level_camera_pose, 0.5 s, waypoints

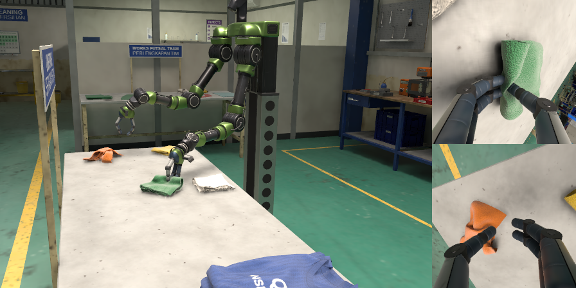R -525 505 2352, -14 99 -5, 98 14 15, 26, tips 0 -22 145, 12 21 147, -12 21 147. L -205 608 1810, -26 81 -53, -36 -59 -73, 2, tips 0 12 144, 12 -7 145, -12 -6 145. Base. Camera 1441, 0 23 97, 100 -1 0
R369626838486599495598514515026t500500500i500500500m500500500 L449652703474581447464441427002t500500500i500500500m500500500 B500500500

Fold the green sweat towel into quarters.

R369626838486599495598515515026t500499500 L450654705474581447464441427000t500477488i500517492m500517491
